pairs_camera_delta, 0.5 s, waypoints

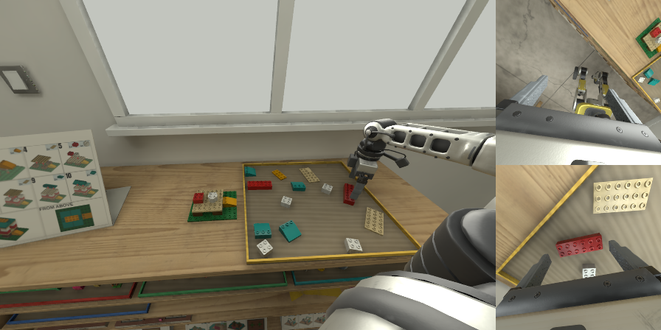R 380 71 595, 0 82 57, -43 52 -74, 110. L -347 27 69, 0 82 57, 84 -31 45, 110. Base. Head -33 35. Camera 459, 0 -82 -57

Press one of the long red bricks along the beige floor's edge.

R: position x=-2 y=+18 z=+10 rotation rx=+0.0 ry=+0.1 rz=+0.6 grip=+1 | base forward=+0 left=+0 turn_left=+0.0
